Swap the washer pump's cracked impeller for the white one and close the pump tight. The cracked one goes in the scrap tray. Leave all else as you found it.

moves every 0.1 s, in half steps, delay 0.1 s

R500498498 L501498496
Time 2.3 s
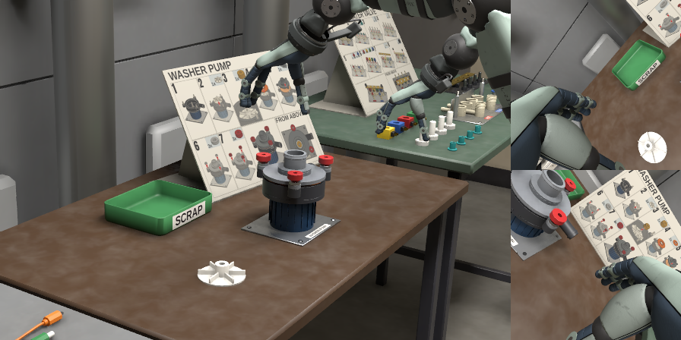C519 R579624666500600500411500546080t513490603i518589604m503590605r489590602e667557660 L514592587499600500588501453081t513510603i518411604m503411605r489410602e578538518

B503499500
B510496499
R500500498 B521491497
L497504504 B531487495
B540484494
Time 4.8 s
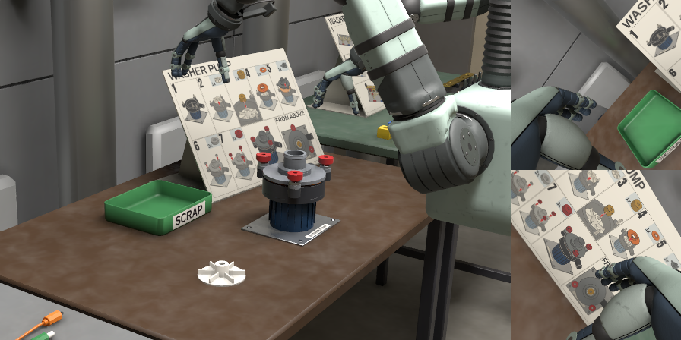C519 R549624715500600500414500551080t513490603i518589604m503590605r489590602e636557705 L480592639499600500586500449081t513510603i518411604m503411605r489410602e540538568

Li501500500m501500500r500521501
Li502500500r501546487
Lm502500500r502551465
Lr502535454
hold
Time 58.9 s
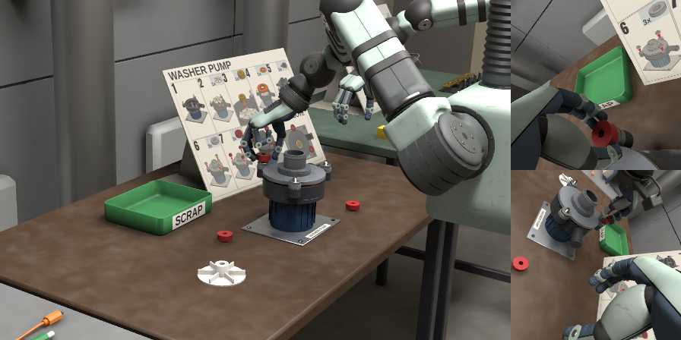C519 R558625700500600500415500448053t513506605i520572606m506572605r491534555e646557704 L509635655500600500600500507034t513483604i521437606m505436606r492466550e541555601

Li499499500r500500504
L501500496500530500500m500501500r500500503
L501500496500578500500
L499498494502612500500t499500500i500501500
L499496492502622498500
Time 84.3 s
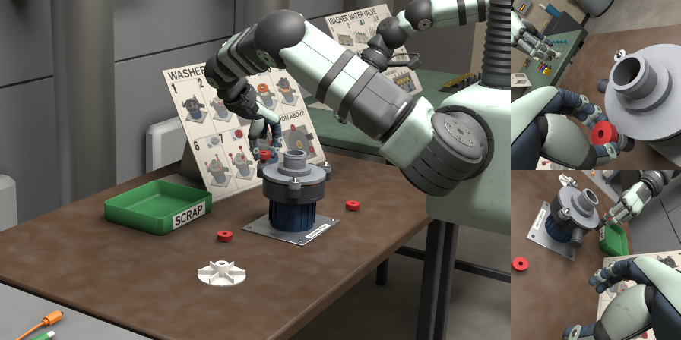C519 R558625700500600500415500448053t513506605i520572606m506572605r491534555e646557704 L509634655500600499433500426022t513478604i520444605m506444605r492466552e515563575

L500498498500384500500r500500498e510476463
L500498498500382500500
L500498498500382500500r500500498
L500498498500390502500t501490498i500504499m499507498
L500496498500430502500t500497499i500501499m500503499r500499500
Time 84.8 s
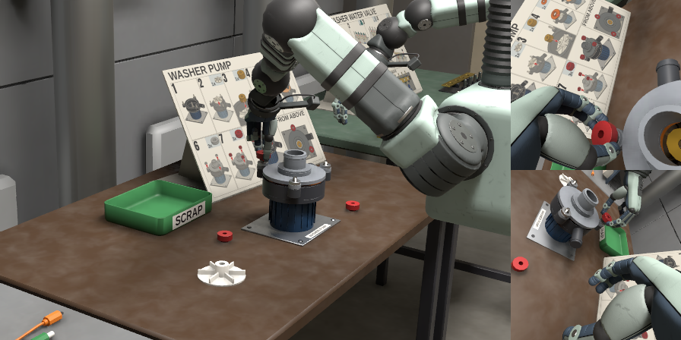C519 R558625700500600500415500448053t513506605i520572606m506572605r491534555e646557704 L509634655501600500542499409022t513478604i520444605m506443606r492466550e522553572

L500498498500482502500t500501500i500499500m500499500r500500501
L501498496500542500500
L501498496500590498500t501500500i500499500m500499500e454536448
L499498496502612498500t500501500i500499500m500499500
L498500498502618498500t499503500i500497500m500497500
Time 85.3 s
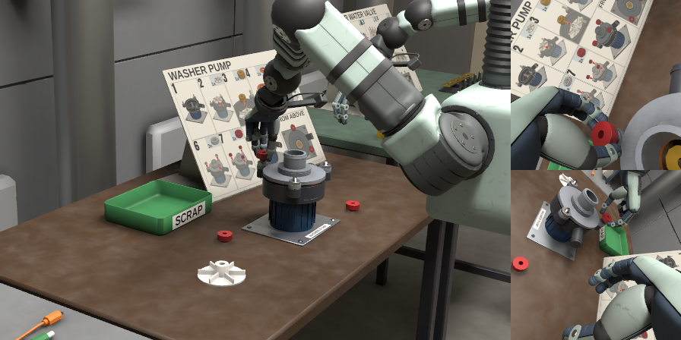C519 R558625700500600500415500448053t513506605i520572606m506572605r491534555e645557704 L509634655500600499521499402026t514480604i520442605m506441606r492466550e517557566

L502500498502618500500t499505500i500495500m500494499r500500502
L504498499502620500500t499504500i500495500r500500503
L502498498502618500500i500497500m500497499r500500504
L501500496500616500500r500500503
L501500496500618500500m500501500r500500502
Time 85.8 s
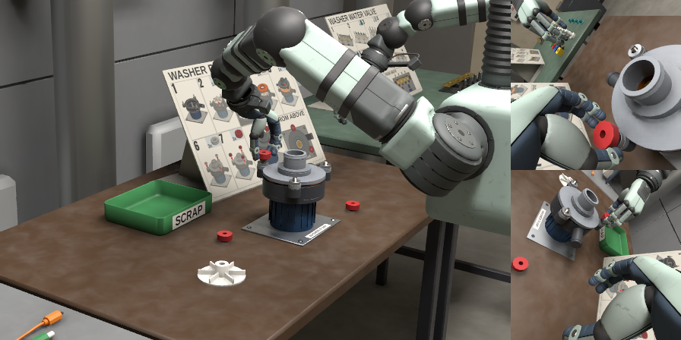C519 R558625700500600500415500448053t513506605i520572606m506572605r491534555e646557704 L509634655500600500432500427036t513484604i520436605m506436605r492466553e515563575

L503498496500618500500t500498500i500502500r500500502
L503498496500618500500t500495500i500505500m500504500
L503498494498610500500m500504500
L503498494498570500500t500496500i500505500m500504500
Lt500496500i500505500m500504500
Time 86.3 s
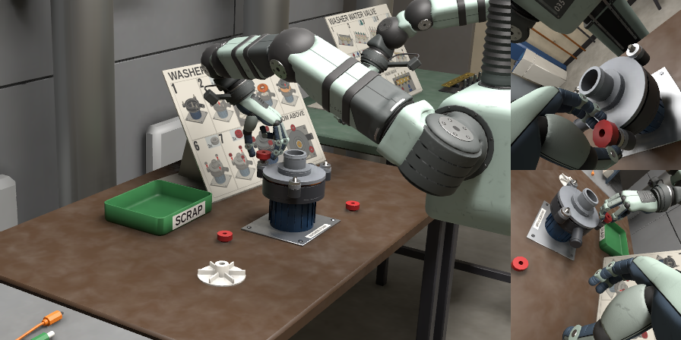C519 R558625700500600500415500448053t513506605i520572606m506572605r491534555e646557704 L509634655500600500405500530028t513481604i520441605m506440605r492466556e523577602

L501498494500504500500t500501500i500505500m500504500
L501500494i499500500m500504500
Lt500498500i500501500m499500500
L501500496500490500500t500492499i499504499m500502499r500500499
L501500496500448500500t501488498i500506499m500503499r500500497
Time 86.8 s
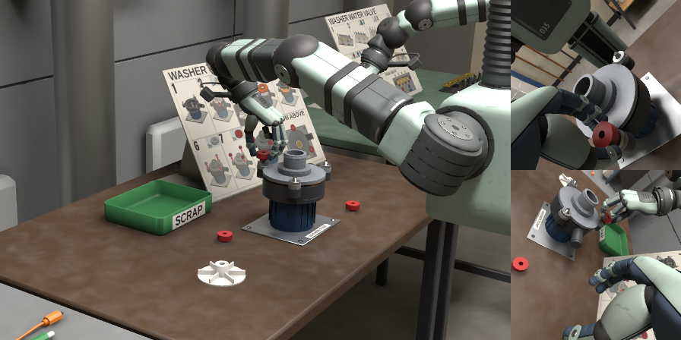C519 R558625700500600500415500448053t513506605i520572606m506572605r491534555e646557704 L509634655500600500406500534026t513481605i520443606m505443605r492466556e523577602

L501498496500404500500m500504499
L501498496500384500500i499506499m500505499
L503498496500380500500i499506498r500500498
L502498498500378500500t502489497i499507498m500506498r500500498e472464394
L500498498500378500500t503487497m500507498r500500498
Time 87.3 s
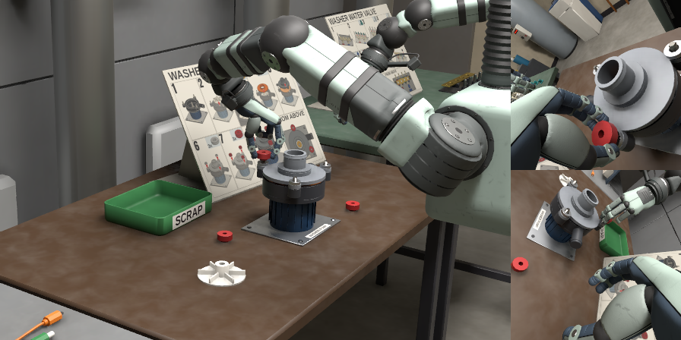C519 R558625700500600500415500448053t513506605i520572606m506572605r491534555e646557704 L509634655500600499415500448022t511479604i520445605m505443605r492466552e516565579

L500498498500376500500t503485496i498507498r500500498
L500498498500376502500r500500498
L500498498500378502500r500500498
L500498498500378502500t503486496r500500498
L502498498500378500500e540462543
